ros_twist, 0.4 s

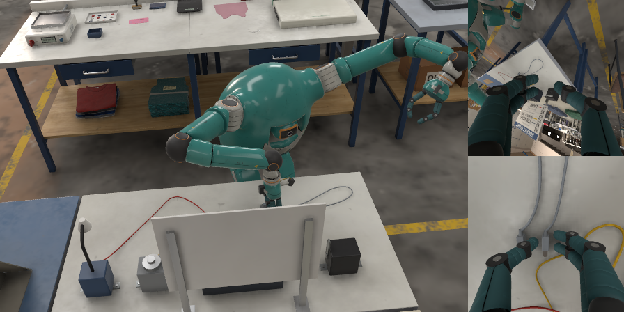R 412 -239 22, 0 0 -100, 99 -16 0, 23, tips 0 -21 146, 12 20 146, -12 20 147. L 476 338 247, 0 -64 -77, 87 38 -32, 24, tips 0 21 145, 12 -20 146, -12 -20 146. Base. Camera 1350 -842 1207, -69 34 -64, 48 88 -5

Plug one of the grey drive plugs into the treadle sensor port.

right_twist: {linear: {x: 0.000, y: -0.001, z: -0.012}, angular: {x: 0.00, y: 0.00, z: 0.00}}
right_gripper: {position: 0.021}
right_thumb: {thumb_x: 0.000, thumb_y: 0.006, thumb_z: 0.000}
right_index: {index_x: 0.000, index_y: -0.005, index_z: -0.001}
right_middle: {middle_x: 0.000, middle_y: -0.006, middle_z: 0.000}
left_twist: {linear: {x: 0.000, y: 0.000, z: 0.000}, angular: {x: 0.00, y: 0.00, z: 0.00}}
left_gripper: {position: 0.024}
left_thumb: {thumb_x: 0.000, thumb_y: 0.000, thumb_z: 0.000}
left_index: {index_x: 0.000, index_y: 0.000, index_z: 0.000}
left_middle: {middle_x: 0.000, middle_y: 0.000, middle_z: 0.000}
cmd_vel: {linear: {x: 0.000, y: 0.000}, angular: {z: 0.000}}
